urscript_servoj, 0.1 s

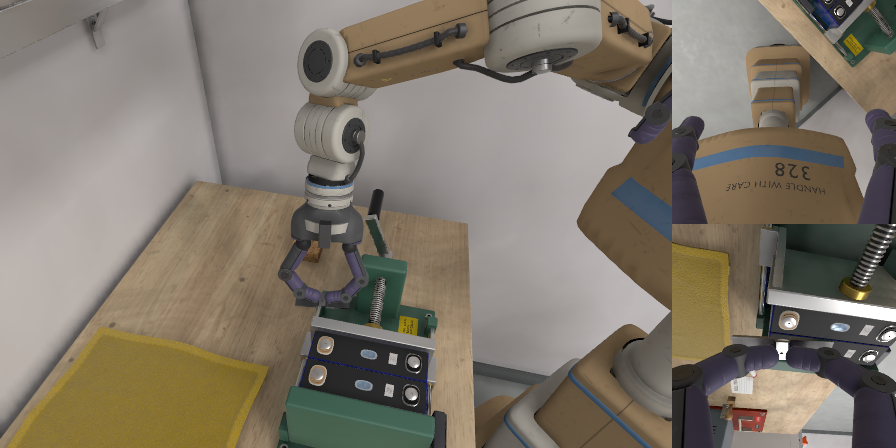R joints 115 -11 127 92 71 8 52, 465 -317 1101, 20 27 -94, -79 61 0, 4, tips 0 -12 130, 0 9 131. L joints 165 -22 -127 63 -19 91 -53, 279 -57 1411, 0 0 -100, 0 -100 0, 126, tips 0 75 146, 0 -74 147. Torso joints 655. Camera 657 -19 1574, -42 -60 -68, -84 55 3
servoj([1.9990, -0.1919, 2.2088, 1.5982, 1.2396, 0.1362, 0.9070]) # right
rq_move(246) # right
set_thumb([0.000, -0.012, 0.130]) # right
set_index([0.000, 0.009, 0.131]) # right
servoj([2.8753, -0.3795, -2.2196, 1.1006, -0.3361, 1.5807, -0.9316]) # left
rq_move(0) # left
set_thumb([0.000, 0.075, 0.146]) # left
set_index([0.000, -0.074, 0.147]) # left
set_torso([0.655])

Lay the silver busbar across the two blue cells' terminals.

servoj([1.9937, -0.1875, 2.2217, 1.5745, 1.2753, 0.1703, 0.7794]) # right
rq_move(255) # right
set_thumb([0.000, -0.009, 0.129]) # right
set_index([0.000, 0.004, 0.128]) # right
